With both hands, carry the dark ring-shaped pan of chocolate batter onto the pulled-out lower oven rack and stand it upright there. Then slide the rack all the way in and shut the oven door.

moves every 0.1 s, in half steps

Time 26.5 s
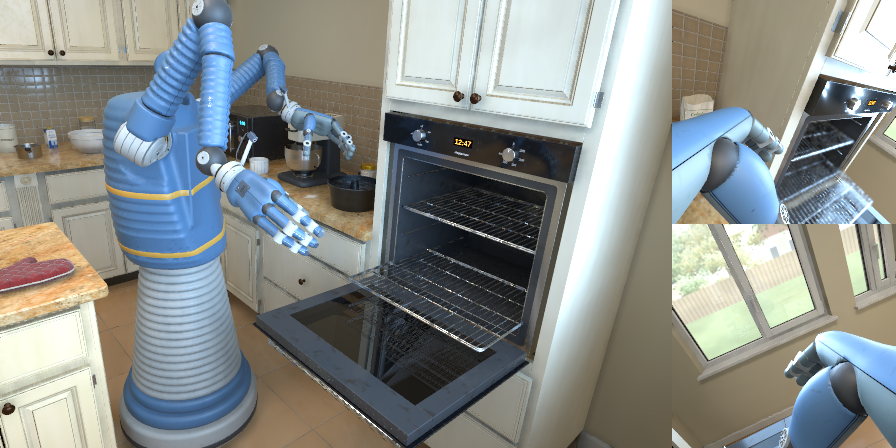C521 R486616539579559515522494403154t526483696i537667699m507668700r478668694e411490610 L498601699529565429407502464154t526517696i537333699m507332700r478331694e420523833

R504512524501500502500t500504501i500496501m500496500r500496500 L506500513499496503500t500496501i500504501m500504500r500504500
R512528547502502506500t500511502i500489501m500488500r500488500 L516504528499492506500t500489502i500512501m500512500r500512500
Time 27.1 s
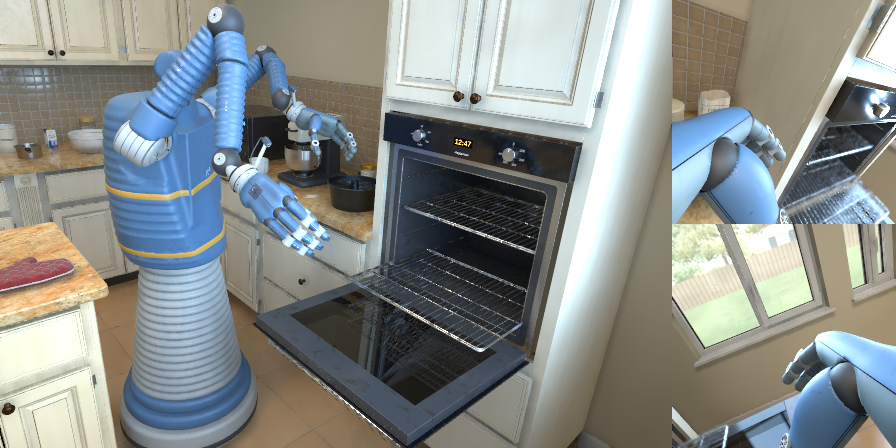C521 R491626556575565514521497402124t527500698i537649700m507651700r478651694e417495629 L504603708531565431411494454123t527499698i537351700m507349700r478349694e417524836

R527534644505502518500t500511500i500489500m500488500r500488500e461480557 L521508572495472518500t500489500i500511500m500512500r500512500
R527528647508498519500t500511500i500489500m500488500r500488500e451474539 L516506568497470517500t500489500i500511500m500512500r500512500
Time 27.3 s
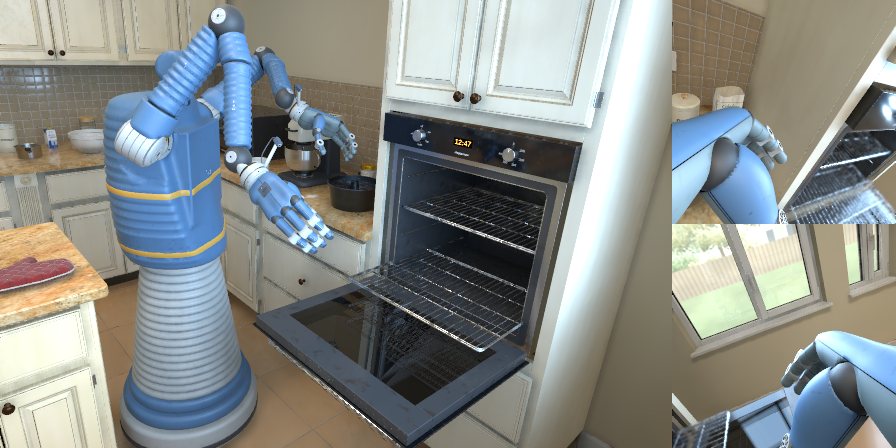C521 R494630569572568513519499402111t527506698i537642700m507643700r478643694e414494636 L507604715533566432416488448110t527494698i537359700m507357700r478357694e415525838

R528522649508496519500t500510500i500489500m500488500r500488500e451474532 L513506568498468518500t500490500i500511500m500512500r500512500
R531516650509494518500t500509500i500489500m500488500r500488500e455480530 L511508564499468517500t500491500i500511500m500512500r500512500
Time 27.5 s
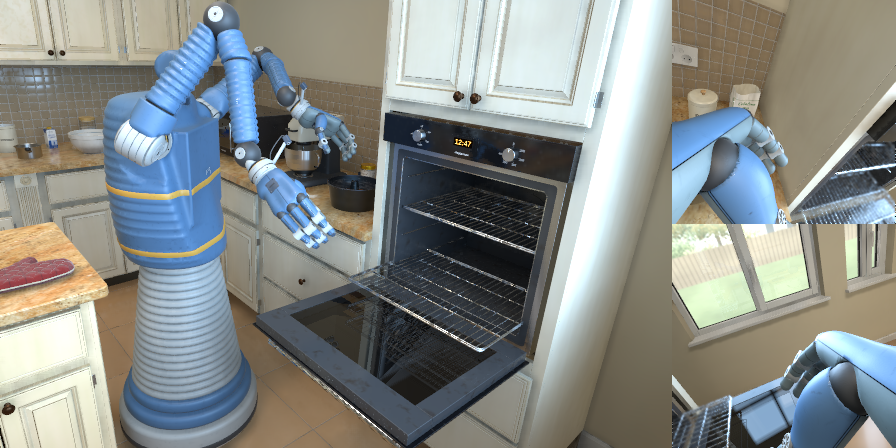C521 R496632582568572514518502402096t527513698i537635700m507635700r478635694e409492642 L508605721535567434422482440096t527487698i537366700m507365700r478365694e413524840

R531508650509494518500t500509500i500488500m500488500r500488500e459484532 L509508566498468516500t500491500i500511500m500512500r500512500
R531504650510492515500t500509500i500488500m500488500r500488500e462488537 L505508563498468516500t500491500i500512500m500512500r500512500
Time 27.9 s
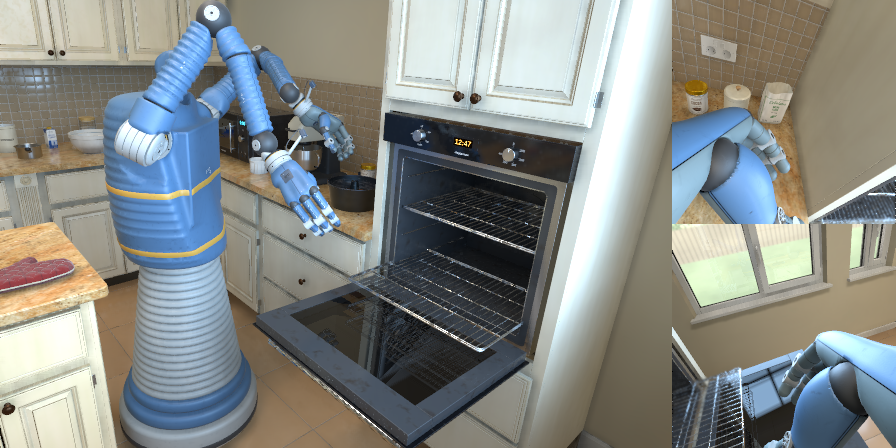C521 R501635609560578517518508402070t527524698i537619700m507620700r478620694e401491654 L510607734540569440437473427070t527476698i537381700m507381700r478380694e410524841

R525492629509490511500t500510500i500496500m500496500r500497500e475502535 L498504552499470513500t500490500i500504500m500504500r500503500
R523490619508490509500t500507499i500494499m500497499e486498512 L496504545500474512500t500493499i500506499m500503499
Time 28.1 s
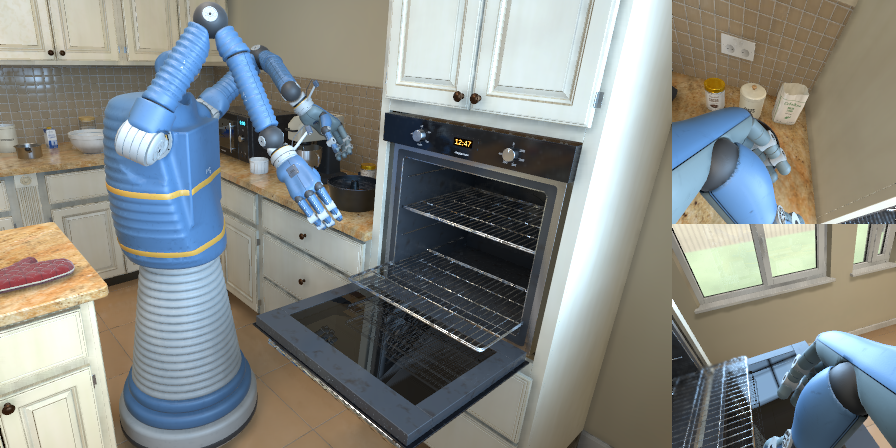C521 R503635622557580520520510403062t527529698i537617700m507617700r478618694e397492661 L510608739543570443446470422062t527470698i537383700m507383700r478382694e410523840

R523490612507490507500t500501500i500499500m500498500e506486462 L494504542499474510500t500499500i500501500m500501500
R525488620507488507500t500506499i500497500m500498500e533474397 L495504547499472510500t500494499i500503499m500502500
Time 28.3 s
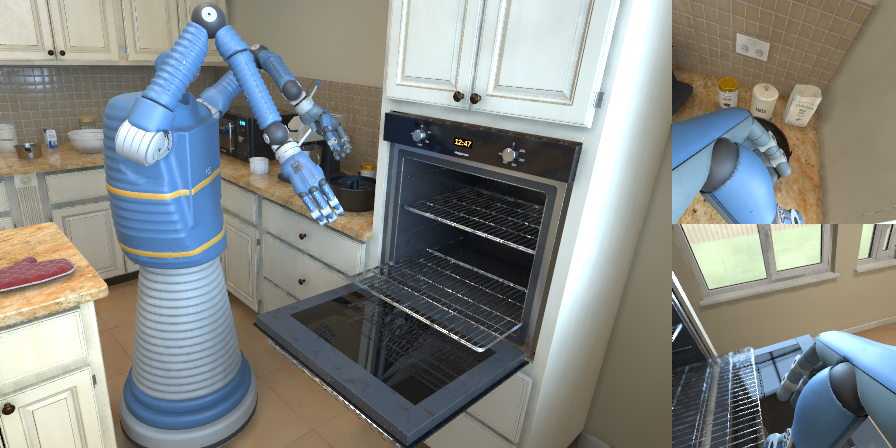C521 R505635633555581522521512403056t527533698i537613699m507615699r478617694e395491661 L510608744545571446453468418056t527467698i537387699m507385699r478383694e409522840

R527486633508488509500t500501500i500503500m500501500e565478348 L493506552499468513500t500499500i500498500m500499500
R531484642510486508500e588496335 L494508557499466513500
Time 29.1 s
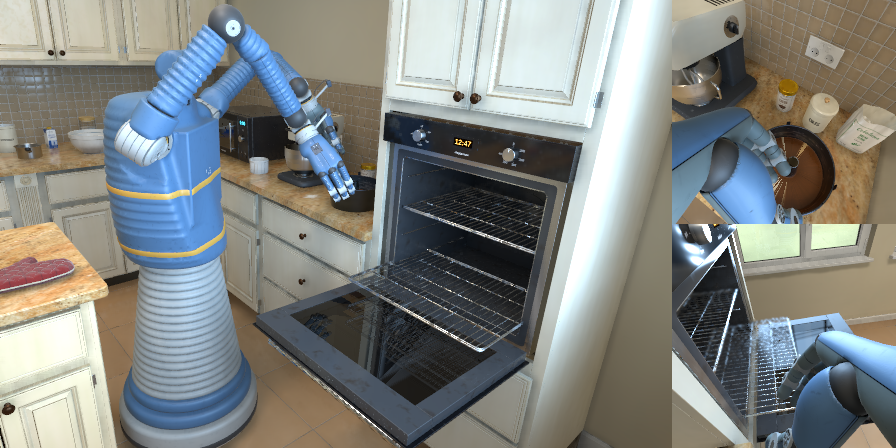C521 R514630685543583535535520408056t527534698i537616699m507616699r478617694e416495636 L508613766553577463495460409055t527466698i537385699m507384699r478383694e408521840

R541478640508478497500e545544535 L487514556497462509500
R544480641507476496500e545548540 L485516558497462509500
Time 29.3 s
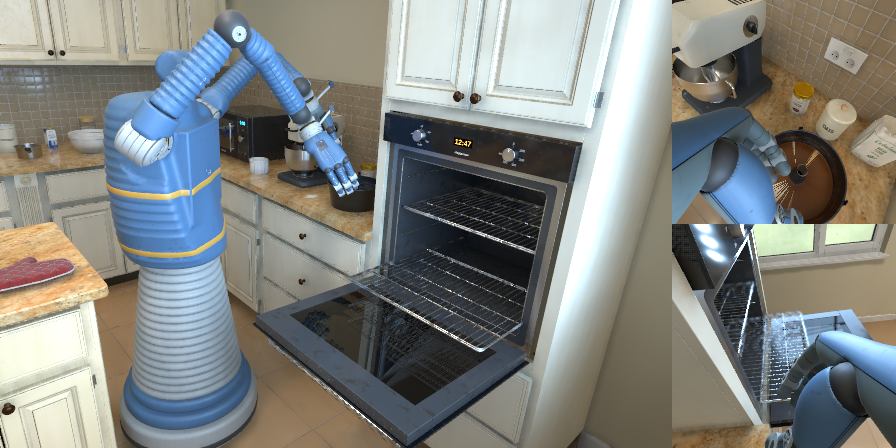C521 R518629698540583539540522411056t527534698i537616699m507616699r478617694e419498639 L507615771554578469508459409055t527466698i537385699m507384699r478383694e408521840

R545480642506474494500e561564524 L485516558495462508500
R550482639506472494500e566572524 L485520558495462508500
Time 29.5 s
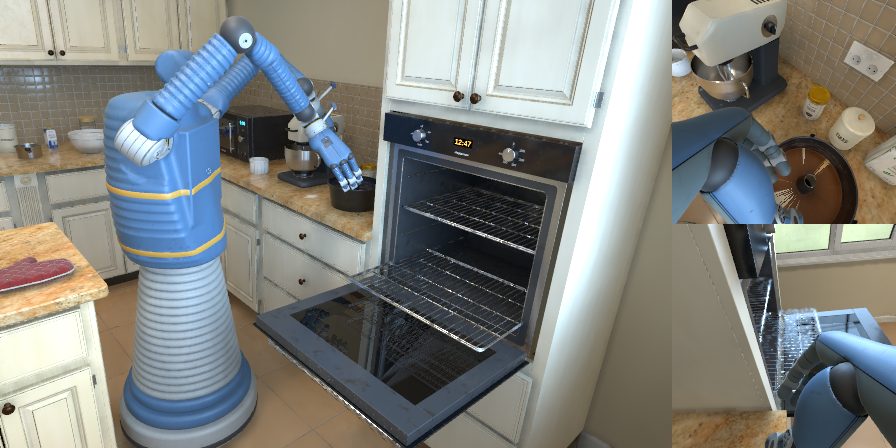C521 R521628712537583542547523414056t527534698i537616699m507616699r478617694e423503643 L506616777556579474519457412055t527466698i537385699m507384699r478383694e408521841

R554484637505472492500e576586515 L486522555495462508500
R563488633503470491500e578596521 L485526558495460508500
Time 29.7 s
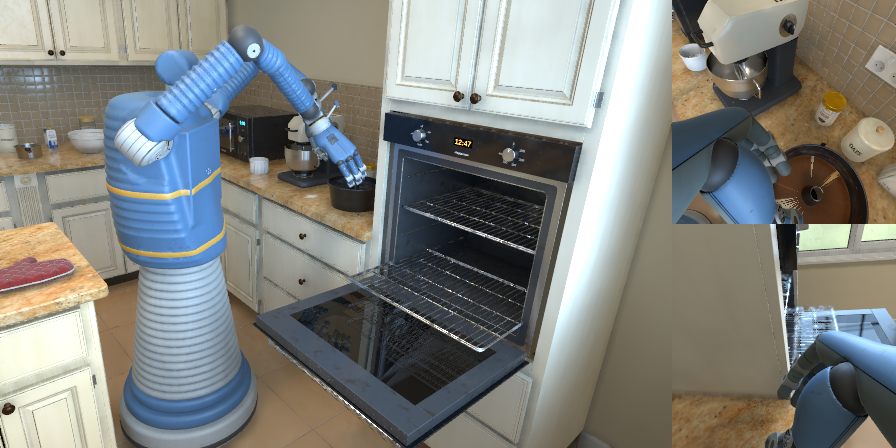C521 R525627725534582545554523419056t527534698i537616699m507616699r478617694e429509645 L505619782557580479530456415055t527466698i537385699m507384699r478383694e408522841

R569492632501468487500e577608523 L483528559494460506500
R579500625502466484500 L483534559494458506500
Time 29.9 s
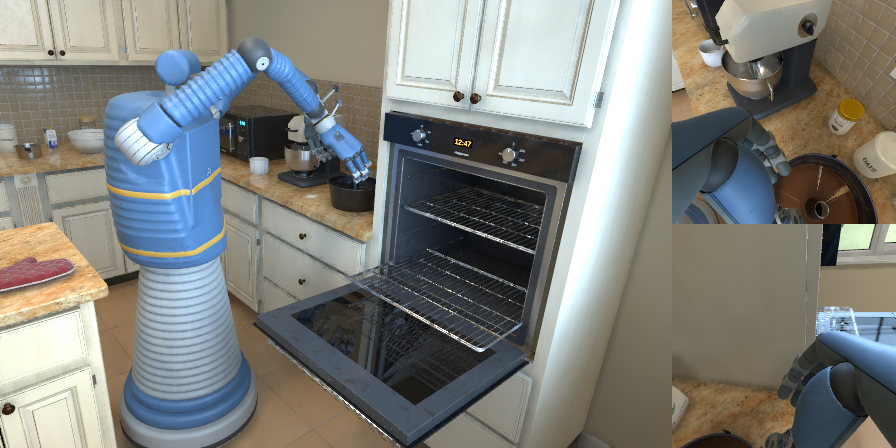C521 R530627738531582548562521424056t527534698i537616699m507616699r478617694e435518647 L504621788557581485542455421055t527466698i537385699m507384699r478383694e408523842

R588508620502464484500 L484538560493460504500
R596520600501464483500 L487542556492462505500
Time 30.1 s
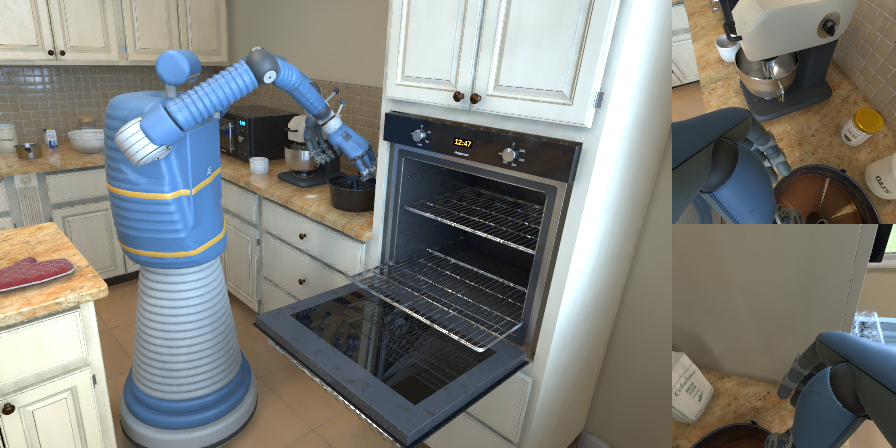C521 R537628750528582551570519431056t527534698i537616699m507616699r478617694e440527651 L503625794558581490552454428055t527466698i537385699m507384699r478383694e408525843

R600528580501466483500 L488544551492466503500
R590532551501474483500e543620529 L492540539494472502500
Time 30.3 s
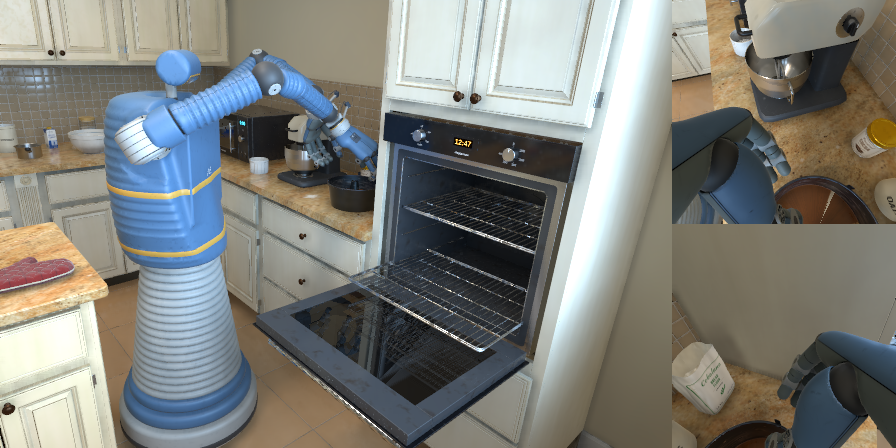C521 R545630759524582553578516440056t527534698i537616699m507616699r478617694e443536655 L502629799558582494560453436055t527466698i537385699m507384699r478383694e408528845

R576530525502482484500e543614510 L493532526497480502500
R549518502e530582502 L497516514498488501500
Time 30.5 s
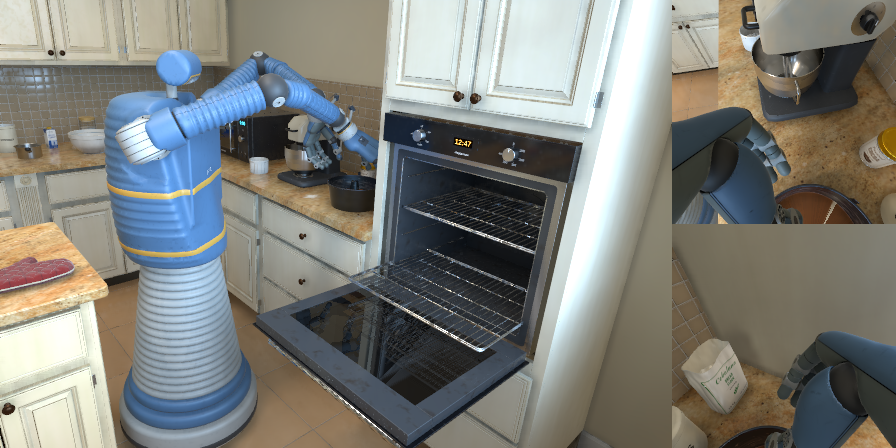C521 R552634764522581554583514446056t527534698i537616699m507616699r478617694e447545657 L502633802558582497565452441055t527466698i537385699m507384699r478383694e408530846

Re517550501
hold
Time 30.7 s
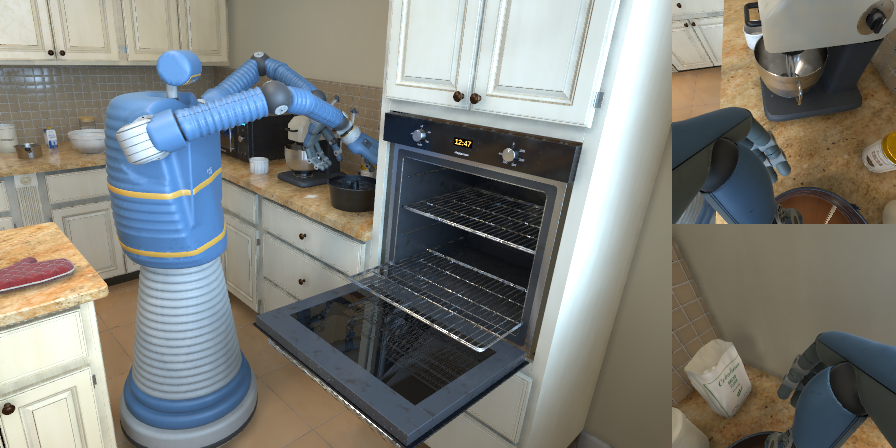C521 R555635764523580555584513447056t527534698i537616699m507616699r478617694e448549656 L502634803557582498566452443055t527466698i537385699m507384699r478383694e408530846

hold
L496496498
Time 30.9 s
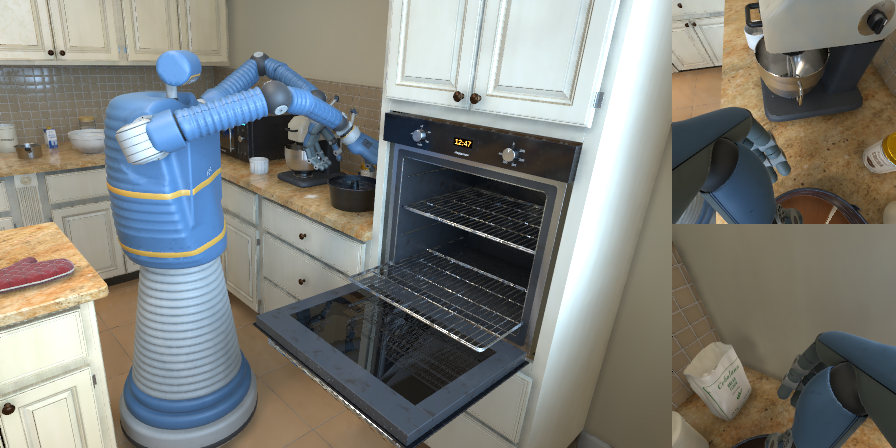C521 R555635763524580555584512446056t527534698i537616699m507616699r478617694e449549655 L502634803557582498566452443055t527466698i537385699m507384699r478383694e408530846

R503498493499500498500
hold
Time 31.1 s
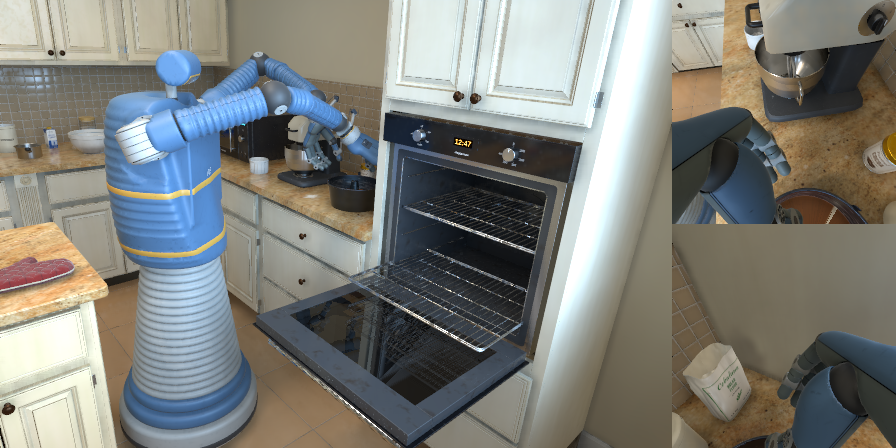C521 R555635763525580555584511446056t527534698i537616699m507616699r478617694e449549655 L502634803557582498566452443055t527466698i537385699m507384699r478383694e408530846

L497496495
L494494494
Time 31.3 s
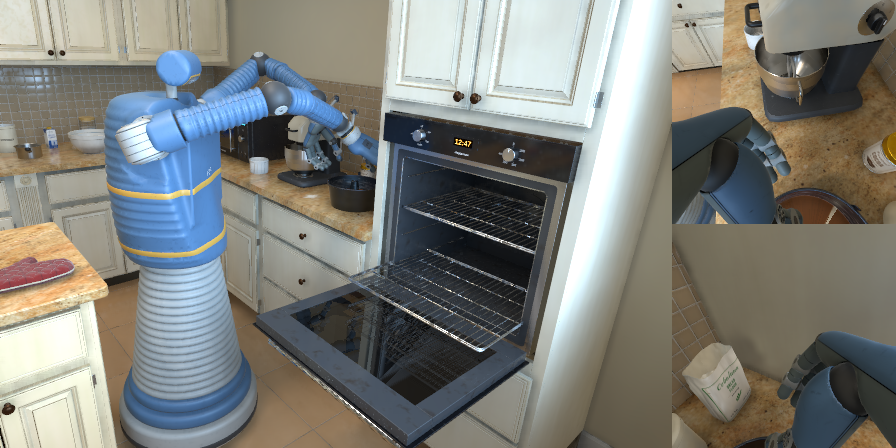C521 R556635763525580555584511447056t527534698i537616699m507616699r478617694e449549655 L502634803557582498566452443055t527466698i537385699m507384699r478383694e408530846

hold
hold
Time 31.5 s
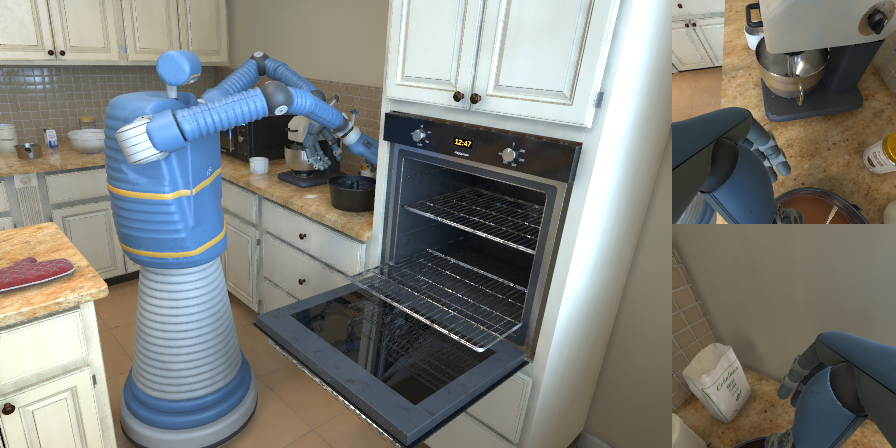C521 R556635763525580555584511446056t527534698i537616699m507616699r478617694e449549655 L501634803557582498566452442055t527466698i537385699m507384699r478383694e408530846

hold
L499496498
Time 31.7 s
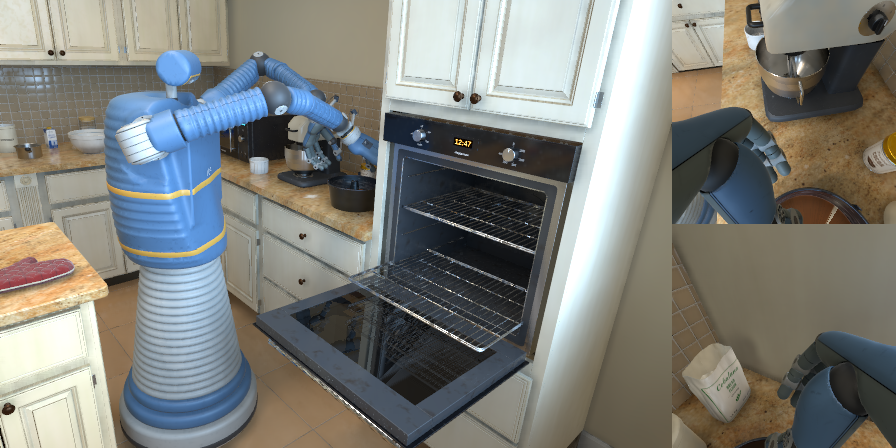C521 R556635763525580555584511446056t527534698i537616699m507616699r478617694e449549655 L501634803557582498566452442055t527466698i537385699m507384699r478383694e408530846

hold
R494506499t500505500i500496500m500496500r500495500 L499506498t500496500i500504500m500504500r500505500
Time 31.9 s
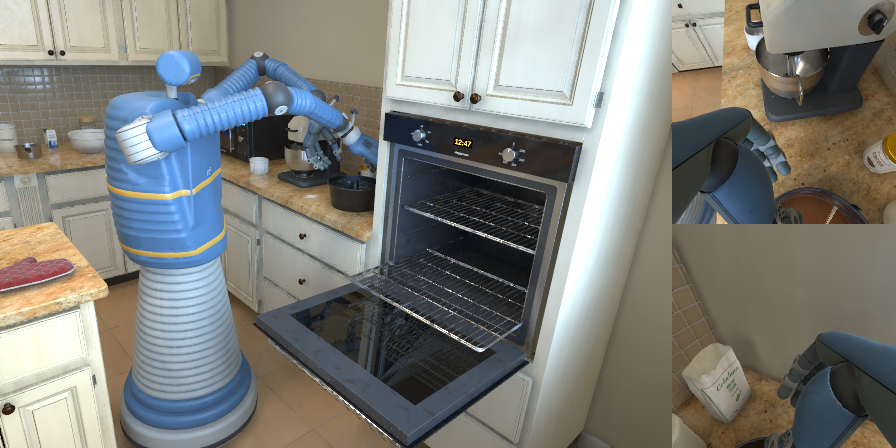C521 R556635763525580555584511446056t527534698i537616699m507616699r478617694e449549655 L502634803557582498566452442055t527466698i537385699m507384699r478383694e408530846

R490528499e512546507 L499530498
R489552502i500496500m500496500r500495500e517566508 L499558498t500496500i500504500m500504500r500505500
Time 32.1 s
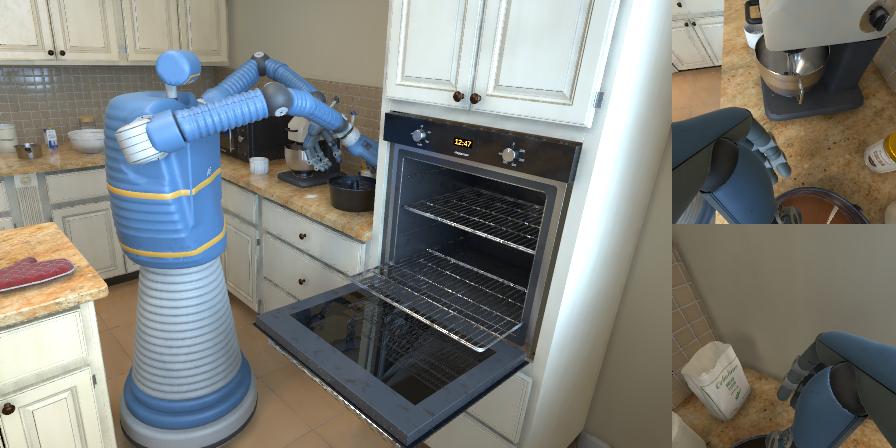C521 R555638763525580555584511447048t527538698i537613699m507612699r478612694e449550655 L502637803557582498566452443049t527462698i537388699m507388699r478387694e409531846

R489574502t500503500i500496500m500496500r500495500e522584505 L502578499t499497500i500504500m500504500r500505500
R491582504t500503500i500496500m500496500r500495500e518588505 L503586498t499497500i500504500m500504500r500505500
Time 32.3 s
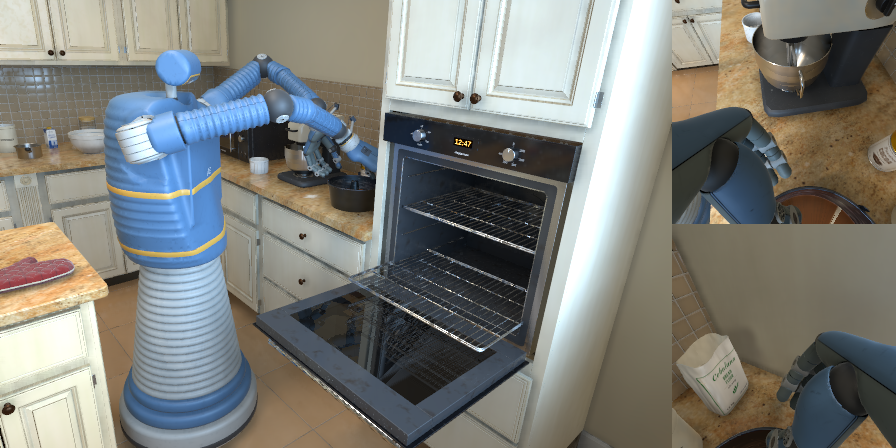C521 R555645764525580554584511446045t527540698i537610699m507610699r478610694e451555655 L502645803557582498566452442045t527461698i537391699m507390699r478390694e412532846

R488584503t500503500i500496500m500496500r500495500e513582513 L502588496t500497500i500504500m500504500r500505500
R488576503t499503500i500496500m500496500r500495500e508576516 L501580494t500496500i500504500m500504500r500505500
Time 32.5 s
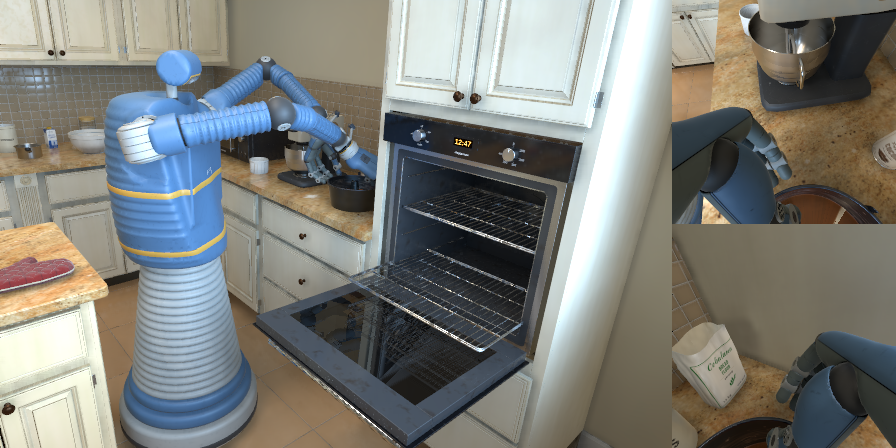C521 R554653764525580555584511446041t527541698i537608699m507608699r478606694e452561654 L503653803557582498566452442041t526459698i537393699m507392699r478393694e415535845

R488560503t499504500i500496500m500496500r500495500e507572514 L502566492t500496500i500504500m500504500r500505500
R490542499i500496500m500496500r500495500e506566506 L503544493t500496500i500504500m500504500r500505500
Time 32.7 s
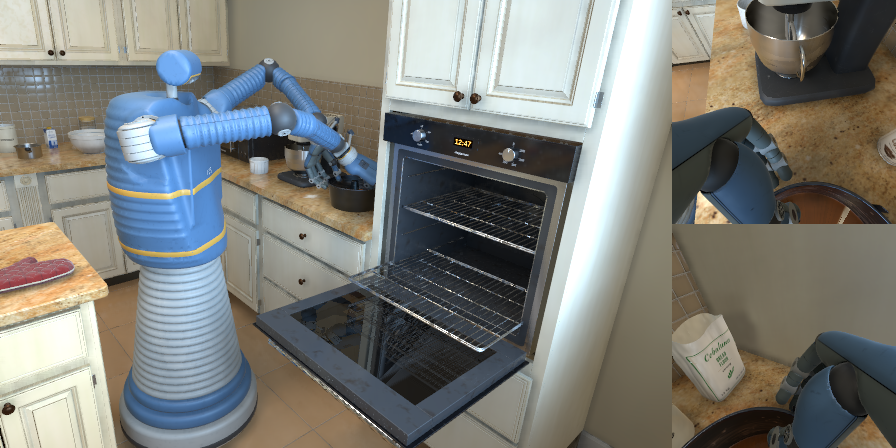C521 R554658765525580555584511447036t526544698i537605699m507605699r478603694e453566655 L503659803558582498566452442035t527456698i537396699m507395699r478397694e419537844

R493522497t500504500i500496500m500496500r500495500 L499522496t500496500i500504500m500504500r500505500
R495506496t500504500i500496500m500496500r500495500 Lt500496500i500504500m500504500r500505500
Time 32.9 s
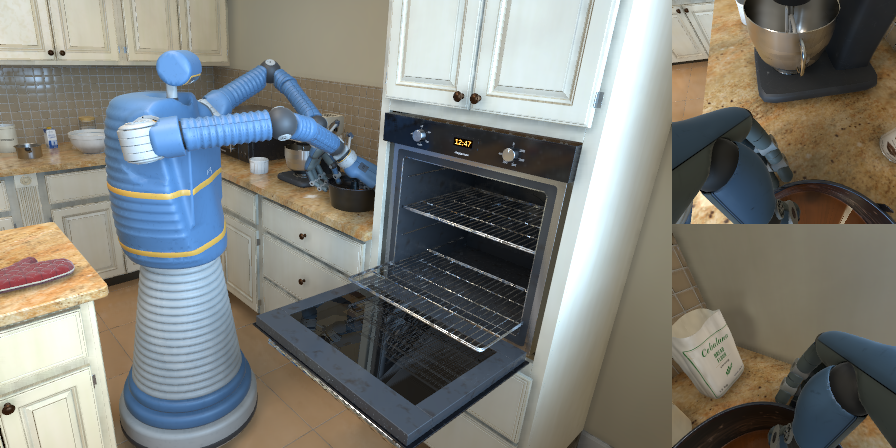C521 R553660765525580555584511446031t526546698i537603699m507603699r478600694e454570654 L504661802558582498566452442031t527454698i537398699m507397699r478400694e420538843

Rt500504500i500496500m500496500r500495500 Lt500496500i500504500m500504500r500505500
Rt500504500i500496500m500496500r500495500 Lt500496500i500504500m500504500r500505500
